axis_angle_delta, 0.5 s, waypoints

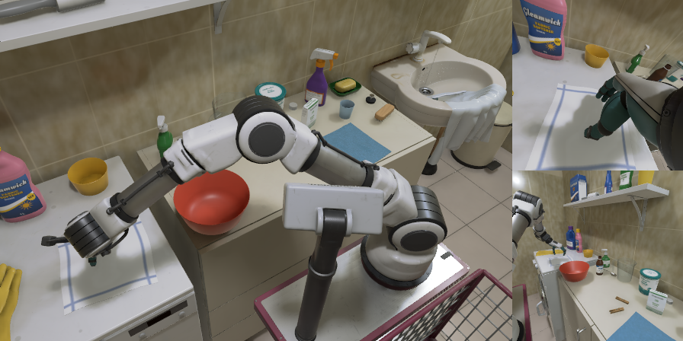R 661 525 99, 10 19 -98, 89 -46 0, 69, tips 15 5 125, 21 89 125, 4 89 125, -12 90 122. Camera -14 513 934, 59 -39 -71, -53 -85 2

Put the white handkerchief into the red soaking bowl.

position: 0.0 -0.2 -4.4; rotation: -0.90 0.44 0.02 12.5; gripper: 6.9; thumb: 0.0 0.0 0.0; index: 0.0 0.0 0.0; middle: 0.0 0.0 0.0; ring: 0.0 0.0 0.0
